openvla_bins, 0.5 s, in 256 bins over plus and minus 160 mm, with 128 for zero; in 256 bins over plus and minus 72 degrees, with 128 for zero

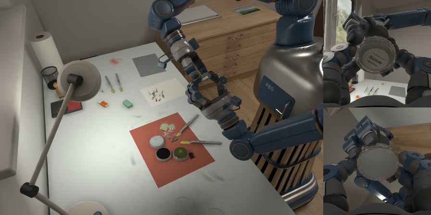R 109 -95 706, 52 85 -5, 32 -14 94, 58, tips 0 -41 116, 15 40 118, -15 39 118. L 126 -72 706, -54 -84 6, 80 -49 36, 53, tips 0 38 116, 15 -38 117, -15 -38 117. Camera 1557, -5 -72 -69

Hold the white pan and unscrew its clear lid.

129 127 128 96 75 132 86 128 133 126 128 123 127 129 123 127 128 128 128 128 128 128 85 128 128 128 127 128 129 129 127 128
